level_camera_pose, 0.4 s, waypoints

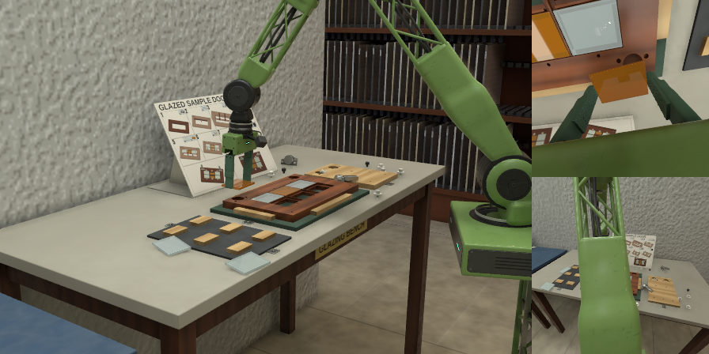R -75 438 1654, -5 100 1, -49 -2 -87, 82. Base. Camera 497, 0 25 97, 100 0 0
R481610664495600501451498413082 B500500500

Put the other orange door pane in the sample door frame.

R515609667496600501446499416076
